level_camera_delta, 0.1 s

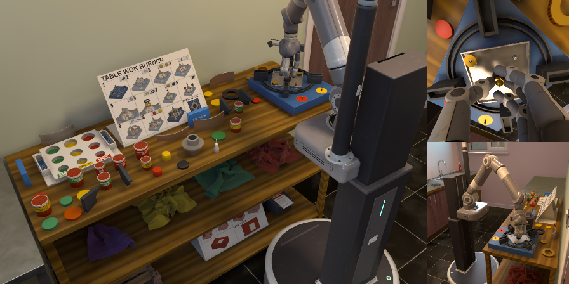R 314 915 1733, 0 100 0, 40 0 91, 15, tips 0 -17 174, 30 1 173, 0 22 178, -30 1 173. Base. Camera 1010, -2 60 80, 100 4 0

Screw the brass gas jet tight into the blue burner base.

R502499504500550500485t500519490i500500500m500482494r500501500
